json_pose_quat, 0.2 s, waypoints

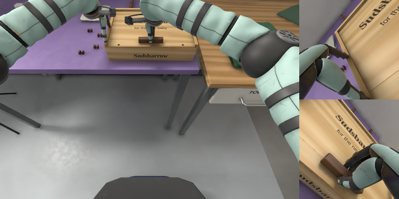R 690 -5 92, 0 -1 -100, 100 -1 0, 13, tips 13 24 104, 18 50 105, 4 50 105. L 729 178 94, 0 0 -100, -100 -4 0, 81, tips 13 11 102, 18 -89 104, 3 -113 99. Base. Head 0 45. Camera 194 0 435, 52 0 -86, 0 -100 0
{"right": {"position": [0.690, -0.005, 0.092], "rotation": [0.003, 0.712, 0.702, 0.000], "gripper": 0.013, "thumb": [0.013, 0.024, 0.104], "index": [0.018, 0.050, 0.105], "middle": [0.004, 0.050, 0.105]}, "left": {"position": [0.729, 0.178, 0.094], "rotation": [0.001, -0.721, 0.693, -0.002], "gripper": 0.081, "thumb": [0.013, 0.011, 0.102], "index": [0.018, -0.089, 0.104], "middle": [0.003, -0.113, 0.099]}, "base": [0.000, 0.000, 0.000], "head": [0.000, 0.786]}

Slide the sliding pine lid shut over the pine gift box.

{"right": {"rotation": [0.004, 0.712, 0.702, 0.000], "gripper": 0.016, "thumb": [0.013, 0.022, 0.105], "index": [0.018, 0.052, 0.105], "middle": [0.004, 0.052, 0.105]}, "left": {"position": [0.728, 0.178, 0.088], "rotation": [-0.005, -0.721, 0.693, -0.005], "thumb": [0.013, 0.010, 0.103], "index": [0.018, -0.088, 0.104], "middle": [0.003, -0.112, 0.099]}, "base": [-0.001, 0.000, 0.000], "head": [0.015, 0.783]}
